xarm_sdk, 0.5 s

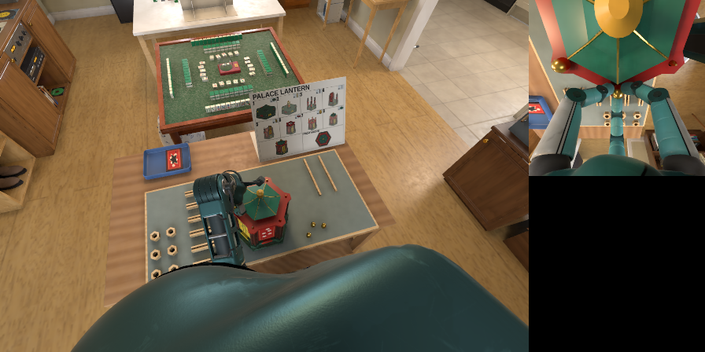R 412 -164 196, 1 0 -100, -62 79 -1, 13, tips 0 -14 152, 14 8 152, -13 7 152. Base. Head -37 57. Camera 85 -42 894, 44 -33 -84, -60 -80 0
arm.set_servo_cartesian([412.1, -163.9, 196.0, -179.6, 0.1, -141.7])
arm.set_gripper_position(76)
arm.move_thumb(0.0, -13.8, 152.4)
arm.move_index(13.9, 8.0, 152.2)
arm.move_middle(-12.9, 7.5, 151.7)
base.move(0.0, 0.0, 0.0)
head.move(-36.9, 57.1)

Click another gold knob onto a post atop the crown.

arm.set_servo_cartesian([407.5, -162.5, 221.6, -179.8, 0.0, -142.0])
arm.set_gripper_position(153)
arm.move_thumb(0.0, -21.6, 152.5)
arm.move_index(19.5, 11.0, 152.5)
arm.move_middle(-19.3, 11.3, 151.8)
